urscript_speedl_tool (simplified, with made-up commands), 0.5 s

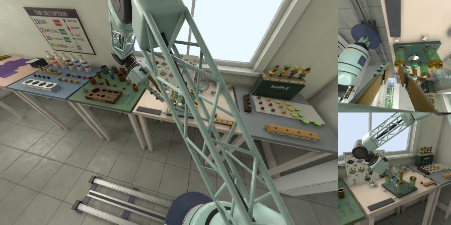R -42 495 581, 68 67 -30, 41 -1 91, 34. Base. Camera 659, 0 75 66, 100 0 0

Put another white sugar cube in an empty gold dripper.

speedl(in_tool([0.136, -0.005, 0.101, 0.01, -0.04, 0.02]), a=5)
rq_move(206)
set_base([0.000, 0.000, 0.000])
